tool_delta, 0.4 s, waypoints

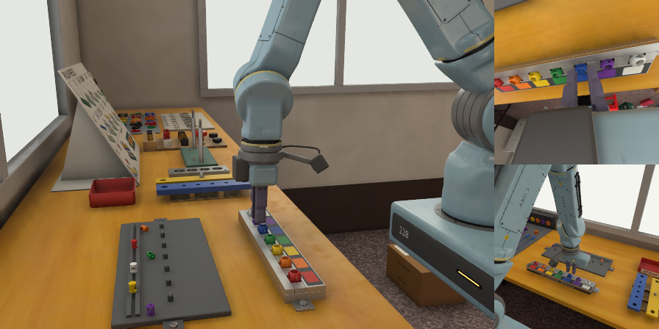R 18 268 743, -3 100 -2, -21 1 98, 15. Base. Camera 321, 0 24 97, 100 1 0

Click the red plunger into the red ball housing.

R646500498499498497499 B500500500
